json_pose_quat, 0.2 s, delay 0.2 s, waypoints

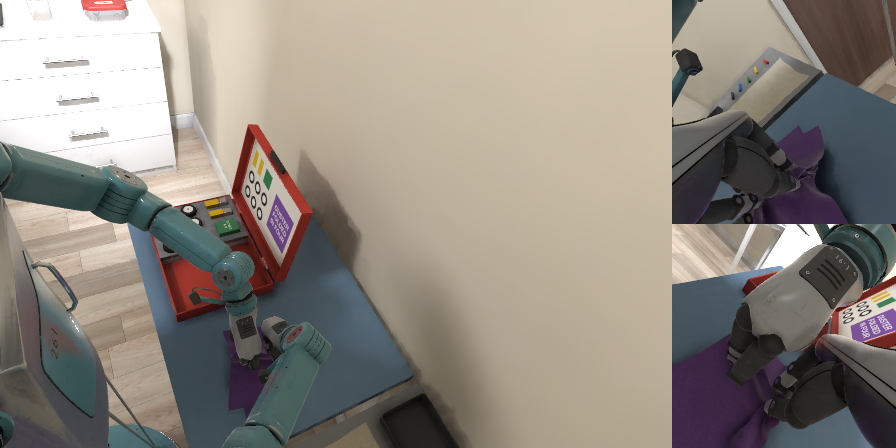R 468 -25 55, 0 -1 -100, 5 100 -1, 1, tips 16 32 125, 22 48 125, 5 49 125. L 402 -20 57, 1 0 -100, 4 100 0, 0, tips 12 -36 126, 18 -49 125, 5 -50 126. Base. Camera 228 -423 986, 45 53 -72, 85 -51 16
{"right": {"position": [0.468, -0.025, 0.055], "rotation": [0.002, 0.023, 1.000, -0.003], "gripper": 0.001, "thumb": [0.016, 0.032, 0.125], "index": [0.022, 0.048, 0.125], "middle": [0.005, 0.049, 0.125]}, "left": {"position": [0.402, -0.020, 0.057], "rotation": [0.003, 0.019, 1.000, 0.000], "gripper": 0.000, "thumb": [0.012, -0.036, 0.126], "index": [0.018, -0.049, 0.125], "middle": [0.005, -0.050, 0.126]}, "base": [0.000, 0.000, 0.000]}

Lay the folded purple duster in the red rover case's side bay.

{"right": {"position": [0.467, -0.025, 0.127], "rotation": [0.001, 0.027, 1.000, -0.002], "gripper": 0.000, "thumb": [0.018, 0.056, 0.116], "index": [0.019, 0.033, 0.118], "middle": [0.005, 0.044, 0.122]}, "left": {"position": [0.402, -0.020, 0.129], "rotation": [0.001, 0.019, 1.000, 0.000], "thumb": [0.017, -0.064, 0.115], "index": [0.020, -0.034, 0.118], "middle": [0.005, -0.042, 0.121]}}
